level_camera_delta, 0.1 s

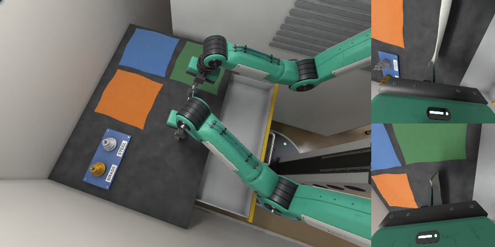R 45 645 377, -21 98 7, 93 22 -30, 3. L -21 646 178, -20 98 7, 93 22 -31, 3. Base. Camera 1606, 0 96 30, 100 0 0

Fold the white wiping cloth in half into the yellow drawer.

R514499482501500504501 L514500482501500503501 B500500500
